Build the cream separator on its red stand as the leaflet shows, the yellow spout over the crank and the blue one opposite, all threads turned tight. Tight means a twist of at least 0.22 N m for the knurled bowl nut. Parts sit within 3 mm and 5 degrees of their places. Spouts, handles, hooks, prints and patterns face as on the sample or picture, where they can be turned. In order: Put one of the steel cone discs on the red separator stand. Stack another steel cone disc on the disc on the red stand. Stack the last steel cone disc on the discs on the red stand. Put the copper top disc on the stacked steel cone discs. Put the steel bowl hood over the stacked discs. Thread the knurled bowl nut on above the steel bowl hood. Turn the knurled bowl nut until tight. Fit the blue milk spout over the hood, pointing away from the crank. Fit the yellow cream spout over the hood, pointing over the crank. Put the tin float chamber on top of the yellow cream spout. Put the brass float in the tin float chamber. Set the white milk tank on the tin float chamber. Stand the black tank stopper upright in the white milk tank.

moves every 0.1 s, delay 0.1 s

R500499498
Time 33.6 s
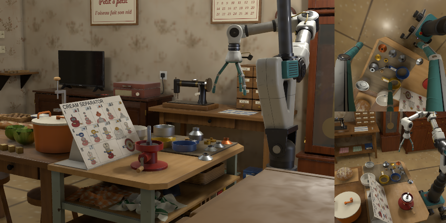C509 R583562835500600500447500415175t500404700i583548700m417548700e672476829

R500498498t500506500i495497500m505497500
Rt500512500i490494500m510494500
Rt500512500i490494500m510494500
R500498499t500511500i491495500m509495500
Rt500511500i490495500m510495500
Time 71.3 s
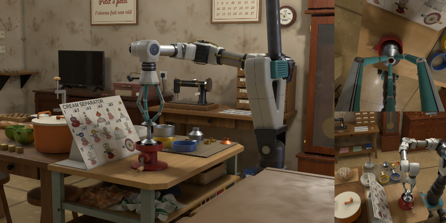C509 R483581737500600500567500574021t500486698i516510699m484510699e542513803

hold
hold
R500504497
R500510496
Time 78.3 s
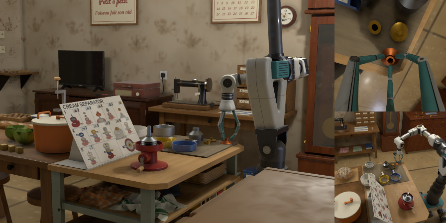C509 R578624850500600500567500574040t500472699i523513700m477513699e665532843

hold
Rt500506500i495497500m505498500
R500499498t500505500m504498500
Rt500505500i495497500m504497500
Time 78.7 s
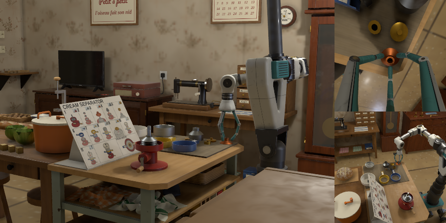C509 R578624851500600500567500574040t500474700i523513700m477514700e665532843

Rt500505500i495497500m504497500
R500499499t500505500i495497500m504497500
Rt500505500i495497500m504498500
Rt500505500i495497500m504498500
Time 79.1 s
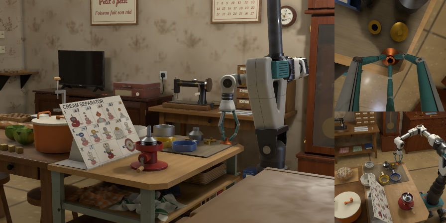C509 R578625850500600500567500574027t500480700i517509700m482510699e665532843

Rt500501500i499500500m504498500
Rt500504499i495497498m504498499
Rt500511496i485491494m514492495
R500495498t500516494i480488491m518489492
R500487498i481488492
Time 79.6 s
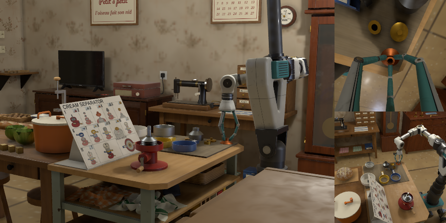C509 R578625851500600500567500574022t500483699i515509700m484509699e665532843

R495477493
R488468485
R478464473m518490493
R469464463
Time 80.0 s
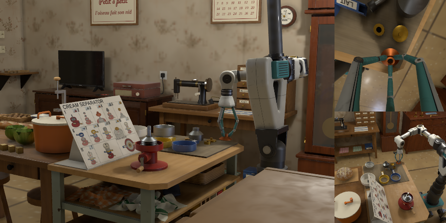C509 R576617848499600500567500574022t500483699i514509699m484509699e665531843

R463468454e463492515
R459472451e454492515
R458475449e451492515
R458478448e446494513
